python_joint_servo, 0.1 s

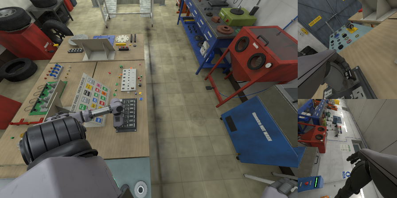R joints -11 52 135 154 46 -163, 509 -376 1269, 72 -62 -30, 67 53 52, 96, tips 15 -12 123, 26 105 124, 5 106 125, -16 106 122, -40 102 103. L joints -31 41 108 69 -91 -117, 137 387 911, -4 2 -100, 57 82 0, 22, tips 15 -27 124, 22 -63 126, 5 -64 125, -12 -43 56, -28 -41 51. Torso joints 668. Base. Camera 201 51 1763, 31 38 -87, 78 -63 0
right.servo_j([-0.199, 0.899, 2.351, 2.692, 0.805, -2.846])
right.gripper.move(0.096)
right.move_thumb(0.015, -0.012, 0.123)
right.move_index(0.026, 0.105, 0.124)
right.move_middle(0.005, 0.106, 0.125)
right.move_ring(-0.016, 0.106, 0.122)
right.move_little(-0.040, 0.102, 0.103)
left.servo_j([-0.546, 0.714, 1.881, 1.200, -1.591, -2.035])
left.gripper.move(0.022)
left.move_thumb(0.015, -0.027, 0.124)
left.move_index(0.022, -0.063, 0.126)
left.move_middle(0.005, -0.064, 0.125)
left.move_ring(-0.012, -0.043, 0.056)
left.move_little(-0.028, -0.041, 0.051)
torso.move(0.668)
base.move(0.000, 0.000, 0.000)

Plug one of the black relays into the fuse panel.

right.servo_j([-0.199, 0.901, 2.351, 2.692, 0.806, -2.844])
left.servo_j([-0.541, 0.704, 1.871, 1.191, -1.595, -2.042])
left.gripper.move(0.007)
left.move_thumb(0.018, -0.055, 0.114)
left.move_index(0.021, -0.047, 0.120)
left.move_middle(0.005, -0.053, 0.120)
left.move_ring(-0.012, -0.043, 0.055)
